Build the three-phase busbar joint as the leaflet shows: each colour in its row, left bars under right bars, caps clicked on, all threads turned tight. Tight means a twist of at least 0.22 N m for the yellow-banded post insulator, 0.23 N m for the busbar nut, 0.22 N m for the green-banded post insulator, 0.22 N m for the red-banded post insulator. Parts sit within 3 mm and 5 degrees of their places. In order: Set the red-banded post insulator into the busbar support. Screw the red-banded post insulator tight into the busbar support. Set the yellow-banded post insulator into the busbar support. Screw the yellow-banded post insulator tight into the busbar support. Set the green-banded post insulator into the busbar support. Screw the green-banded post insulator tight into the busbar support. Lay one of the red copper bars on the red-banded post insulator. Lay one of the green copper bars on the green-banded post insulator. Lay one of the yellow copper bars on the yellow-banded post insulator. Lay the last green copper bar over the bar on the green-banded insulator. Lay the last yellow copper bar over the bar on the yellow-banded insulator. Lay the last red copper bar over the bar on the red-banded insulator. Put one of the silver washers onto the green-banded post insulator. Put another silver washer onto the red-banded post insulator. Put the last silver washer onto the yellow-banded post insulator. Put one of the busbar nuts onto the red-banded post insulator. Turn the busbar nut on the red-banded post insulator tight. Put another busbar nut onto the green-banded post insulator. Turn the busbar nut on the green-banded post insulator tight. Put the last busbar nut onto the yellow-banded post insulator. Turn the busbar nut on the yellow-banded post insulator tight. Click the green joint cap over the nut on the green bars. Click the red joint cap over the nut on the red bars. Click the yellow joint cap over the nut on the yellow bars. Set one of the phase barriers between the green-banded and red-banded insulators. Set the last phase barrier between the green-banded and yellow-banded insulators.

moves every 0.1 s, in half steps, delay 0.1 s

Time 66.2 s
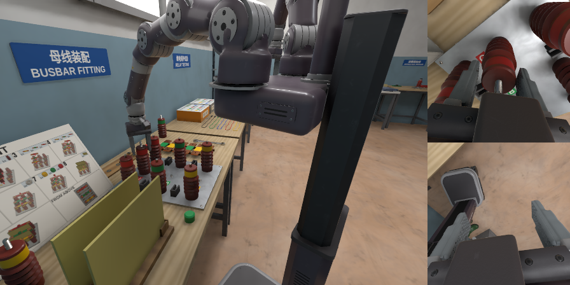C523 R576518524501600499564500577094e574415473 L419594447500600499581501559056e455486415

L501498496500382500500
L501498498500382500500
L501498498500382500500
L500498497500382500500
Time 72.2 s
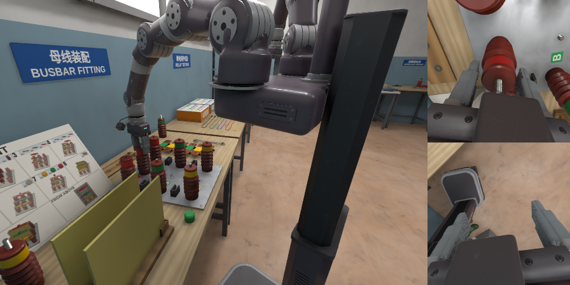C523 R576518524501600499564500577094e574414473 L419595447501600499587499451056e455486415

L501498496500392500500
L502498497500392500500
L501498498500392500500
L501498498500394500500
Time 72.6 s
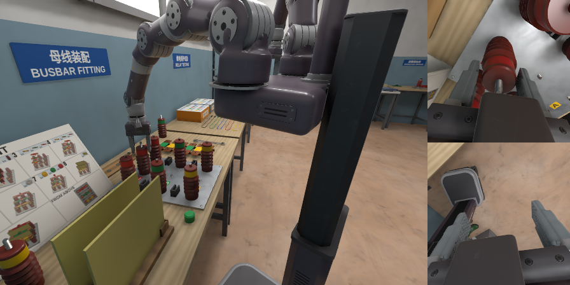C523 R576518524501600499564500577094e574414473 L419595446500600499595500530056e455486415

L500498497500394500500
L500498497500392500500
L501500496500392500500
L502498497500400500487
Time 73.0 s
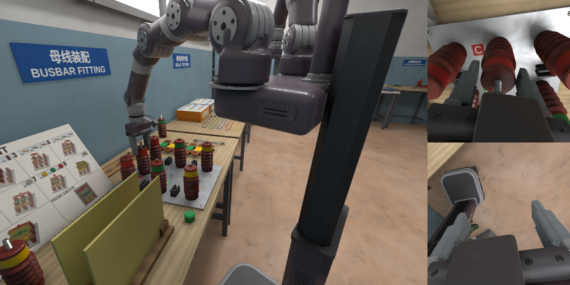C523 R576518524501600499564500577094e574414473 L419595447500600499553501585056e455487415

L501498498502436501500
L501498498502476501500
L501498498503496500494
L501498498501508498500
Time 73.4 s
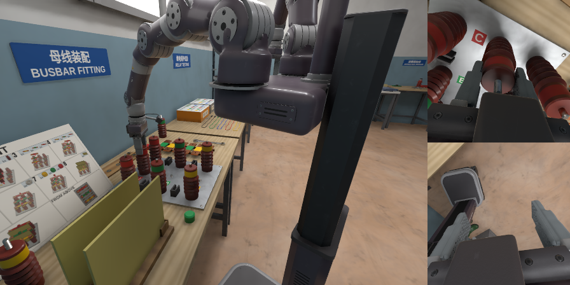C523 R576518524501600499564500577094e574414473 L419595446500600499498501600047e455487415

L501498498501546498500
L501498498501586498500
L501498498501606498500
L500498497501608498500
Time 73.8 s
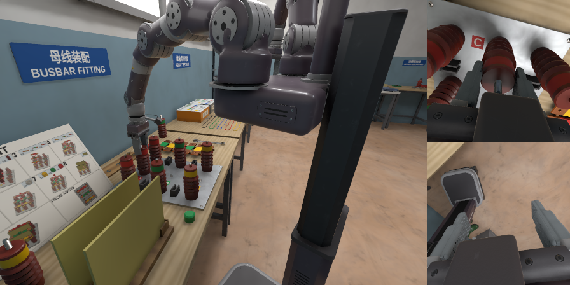C523 R576518524501600499564500577094e574414473 L419595446500600499530501596047e455487415

L500498497501608498500
L500498497501608498500
L500498497501608498500
L500498497501608498500
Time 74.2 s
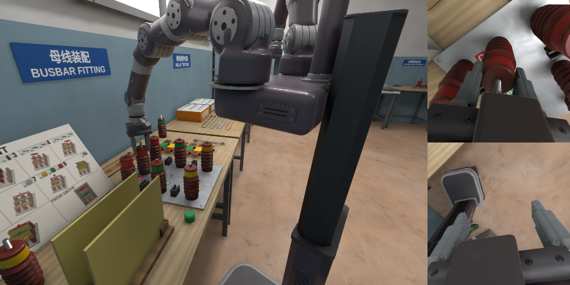C523 R576518524501600499564500577094e574414473 L419595447500600499589500545047e455487415

L500498497500608500500
L500498497498608499500
L500498497498608499500
L498498496498608499500
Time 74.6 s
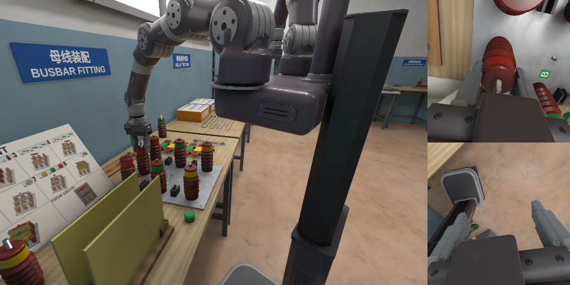C523 R576518524501600499564500577094e574414473 L419595447500600500594500466047e455487415

L498498496498610499500
L500498497500612500500
L498498499500614500500e495496504
L500498497500616500500
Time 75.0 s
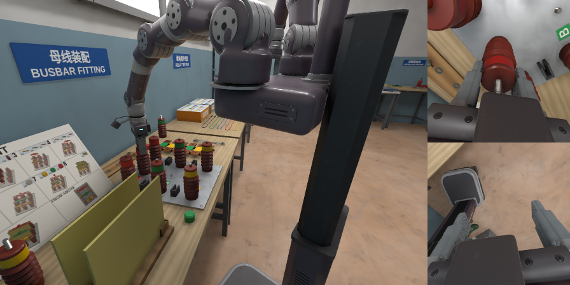C523 R576518524501600499564500577094e574415473 L419595446500600499544499410047e455487415

L498498499500616500506
L498498499500612500504
L500498497500570500500
L502498497500530500500
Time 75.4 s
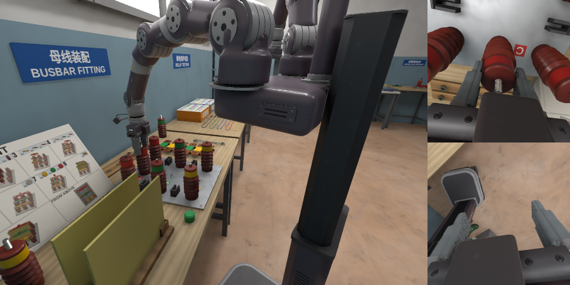C523 R576518524501600499564500577094e574415472 L419595446500600499466499406047e455486415

L502498497
hold
hold
hold
L502498497500504500510
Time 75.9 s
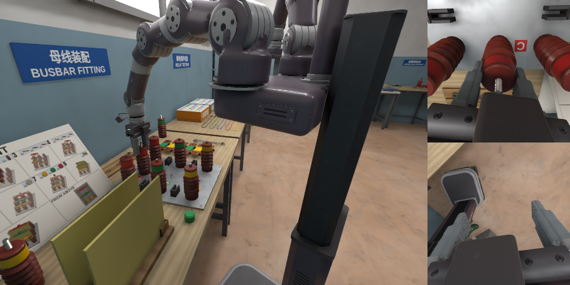C523 R576518524501600499564500577094e574415472 L419595447500600499456499410046e455486415

hold
hold
hold
L500498497
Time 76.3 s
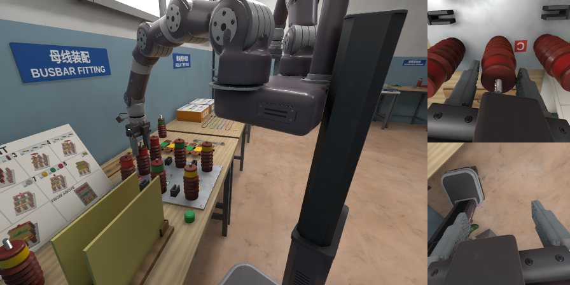C523 R576518524501600499564500577094e574415472 L419595446500600499454499411056e455486415

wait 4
L501498496
hold
L500498497
L500498497
hold
L500494497
L500476497
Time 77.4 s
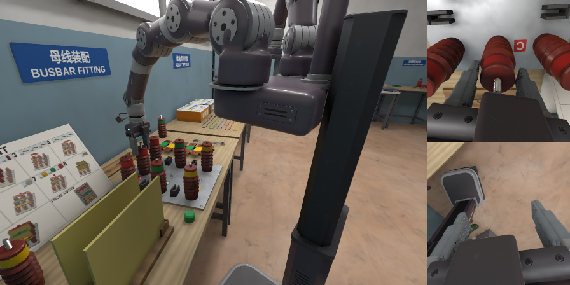C523 R576518524501600499564500577094e574415472 L419595446500600499454499411056e455486415

L501454496
L502426494500494500500
L501406488500488500500
L495412469500482500500
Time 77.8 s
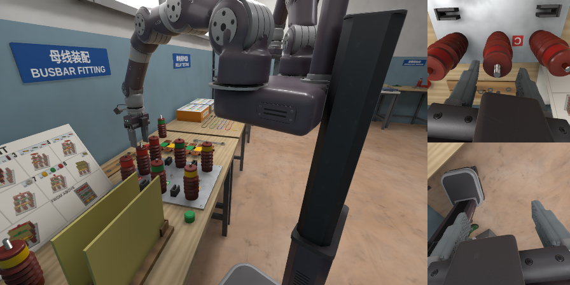C523 R576518524501600499564500577094e574415472 L419583446500600499457499410056e455477415

L490434446498474499500
L483462414500458497500
L476484389501444498503
L471494373500432500500
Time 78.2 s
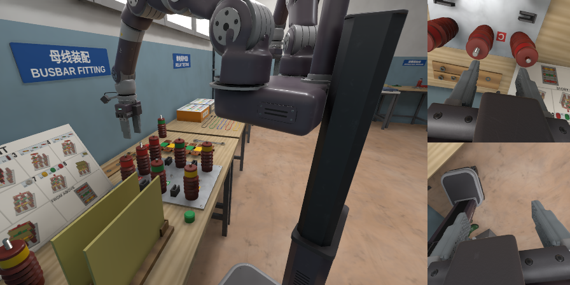C523 R576518524501600499564500577094e574415472 L417571436500600500475500403056e454462408

L470498367498428499500
L471498366498424499500
L472500364497424500503
L471500366497424500500
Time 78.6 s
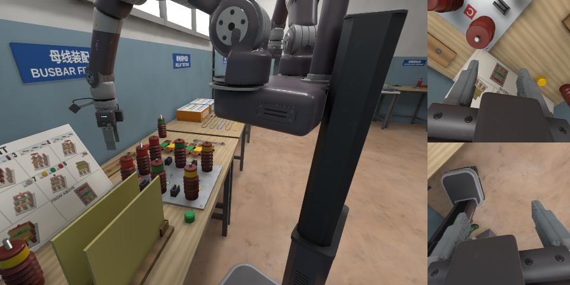C523 R576518524501600499564500577094e574415472 L410571405500600500533500406062e448456392

L471500366500424500500
L471500366500424500500
L471500366497424500503
L471498366497424500500
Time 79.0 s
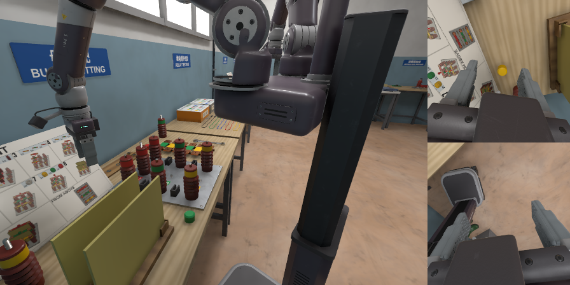C523 R576518524501600499564500577094e574415473 L404571377500600501579500438065e443455374

L471498366497424500500
L472498369499424502500
L473500367500426500500
L472502369500436500500
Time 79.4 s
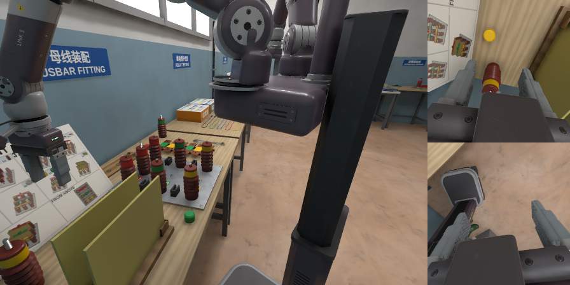C523 R576518523501600499564500577094e574415473 L398571349500600501599500490065e441457356

L474506375497446500500
L479520399497462500500
L485536425497478500500
L492546457499490502500
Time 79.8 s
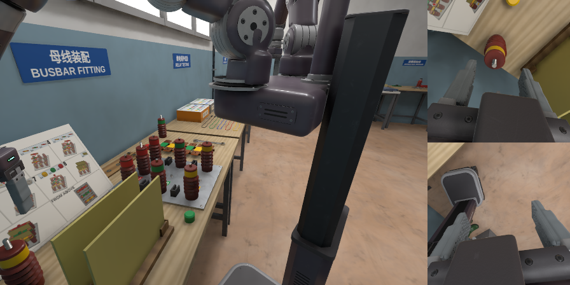C523 R576518523501600499564500577094e574415473 L393574325501600501597499524065e440465341

L497542480499496502500
L502526494
L503508500
hold
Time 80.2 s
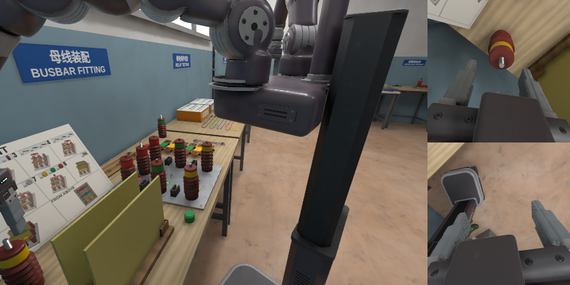C523 R575518523501600499564500577094e574415473 L392581321500600500596500527065e439474338

hold
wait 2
L502498501
L503498502
hold
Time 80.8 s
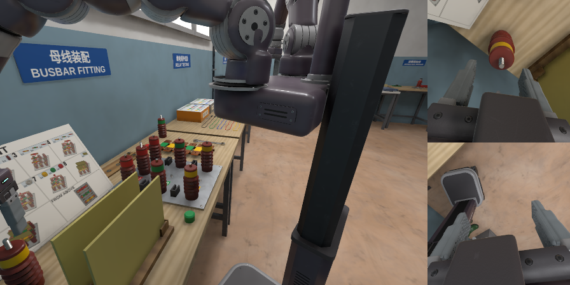C523 R576518523501600499564500577094e574415473 L392581321500600500596500527065e439474338

hold
hold
L504518501
L507540500
L507552500
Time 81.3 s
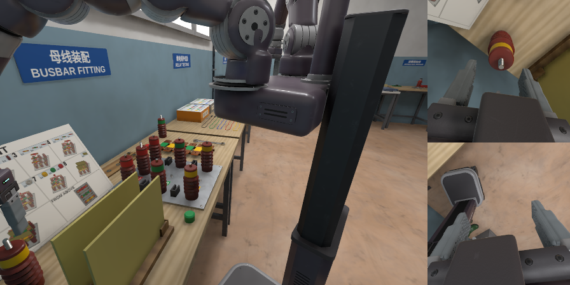C523 R576518523501600499564500577094e574415473 L393583322500600500596500527065e439475338

L506556499500500500500
L503550500
L503538500
L503518500
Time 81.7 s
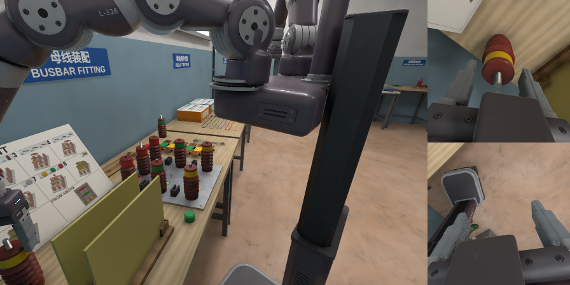C523 R576518523501600499564500577094e574415473 L394595322501600500596499527065e438486338

L503504500
hold
L503498500500500500477
hold
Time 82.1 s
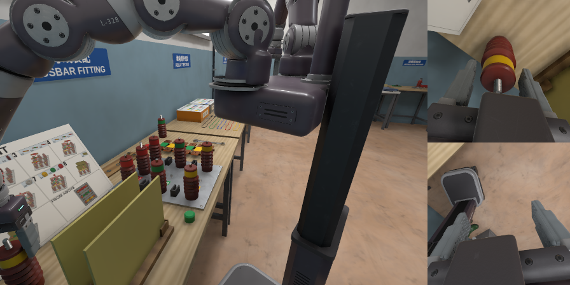C523 R576518523501600499564500577094e574415473 L394597322501600500596500527065e438489338

hold
L502498501500500500494
hold
hold
L503474500
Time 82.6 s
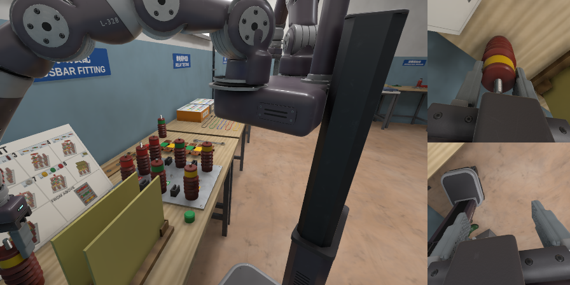C523 R576518523501600499564500577094e574415473 L394597322501600500596499527046e438489338

L503446502502498501500
L504406505502492501500
L513376512500484500500
L524360522500470500500
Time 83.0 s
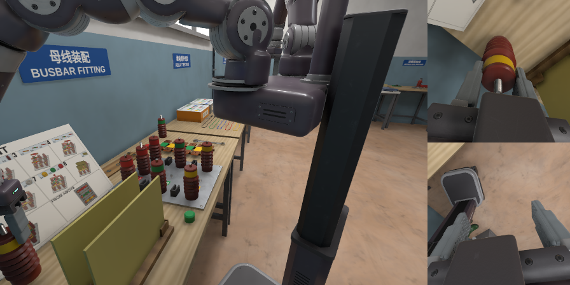C523 R575518523501600499564500577094e574415473 L394588322501600501596499530046e438479338

L536364536500458500500
L547376551500444500500
L556388565501434498500
L570404578501428498500
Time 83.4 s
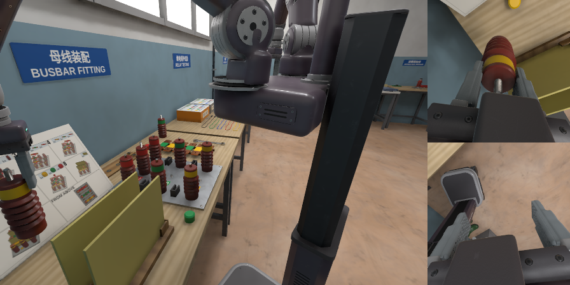C523 R576518523501600499564500577094e574415473 L402558332500600500579500562046e446451344

L579420589501426498500
L587440598501426498500
L592454601501426498500
L594470602503424500500
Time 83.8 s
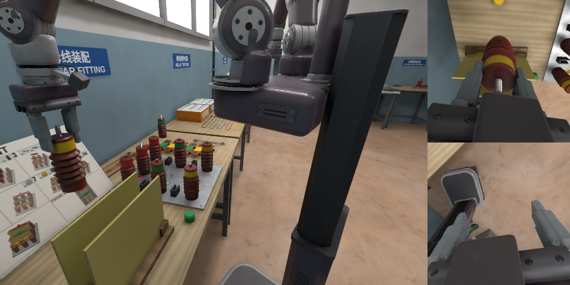C523 R576518523501600499564500577094e574415473 L418543351500600499535501594046e458432355

L594480602503424500500
L594488605501424498500
L593494604502426497500
L593496604504426498500
